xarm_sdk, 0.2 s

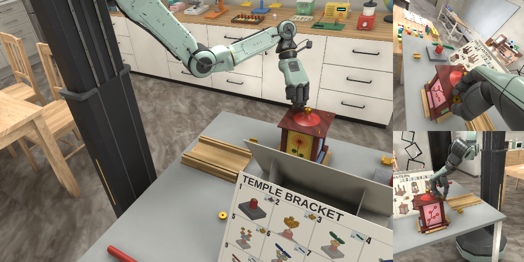R 516 361 201, -1 0 -100, 61 -79 0, 20, tips 19 37 149, 32 75 151, 7 76 150, -13 52 67. Base. Camera 744 -626 824, -47 65 -60, 85 51 -11
arm.set_servo_cartesian([516.0, 360.8, 200.8, -179.9, 0.3, 37.4])
arm.set_gripper_position(146)
arm.move_thumb(18.6, 36.8, 148.5)
arm.move_index(31.9, 75.4, 150.7)
arm.move_middle(7.4, 75.9, 149.6)
arm.move_ring(-13.4, 52.2, 67.5)
base.move(0.0, 0.0, 0.0)

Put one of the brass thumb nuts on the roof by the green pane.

arm.set_servo_cartesian([514.9, 360.2, 200.6, -180.4, 0.1, 57.9])
arm.set_gripper_position(221)
arm.move_thumb(18.6, 29.8, 148.5)
arm.move_index(31.9, 81.4, 149.7)
arm.move_middle(7.4, 81.9, 149.6)
arm.move_ring(-13.4, 51.2, 69.5)
base.move(0.2, 0.0, 0.0)
